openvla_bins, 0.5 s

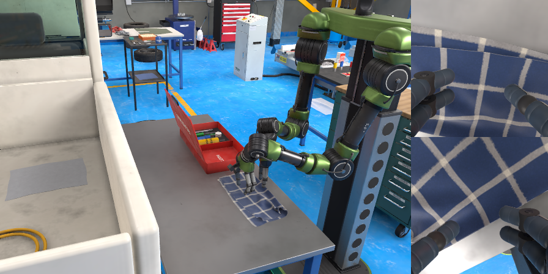R 249 186 1498, -2 90 44, 11 -44 89, 41, tips 0 -29 145, 12 28 146, -12 28 147. L 157 206 1453, -2 90 44, -47 -39 79, 50, tips 0 34 145, 12 -33 146, -12 -33 146. Base. Camera 1703, 2 -90 -44

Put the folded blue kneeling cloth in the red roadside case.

129 129 127 128 128 128 83 128 128 128 128 128 128 128 128 128 128 129 128 128 129 128 102 128 128 128 128 128 128 128 128 128 128 128 128
